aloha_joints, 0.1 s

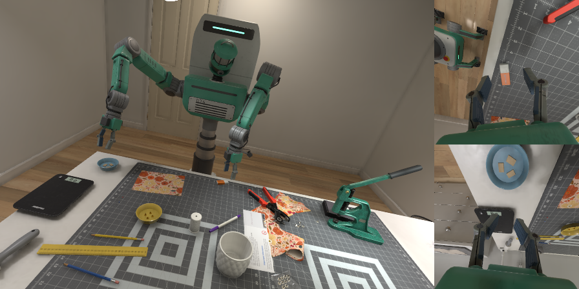R joints 135 31 18 96 -74 -32 56, 625 -396 141, 43 -8 -90, 19 98 1, 32. L joints 133 -1 14 102 -18 -32 -31, 501 191 69, 0 0 -100, 84 54 0, 62. Torso joints 241. Base. Camera 1451 146 655, -91 -4 -42, -13 98 18
[2.314, -0.018, 0.250, 1.784, -0.323, -0.565, -0.542, 0.53, 2.351, 0.543, 0.312, 1.679, -1.296, -0.562, 0.984, 0.28, 0.241, 0.000, 0.000, 0.000]

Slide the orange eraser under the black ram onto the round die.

[2.269, -0.036, 0.267, 1.769, -0.357, -0.540, -0.586, 0.53, 2.252, 0.548, 0.300, 1.540, -1.361, -0.491, 1.003, 0.19, 0.242, 0.000, 0.000, 0.000]
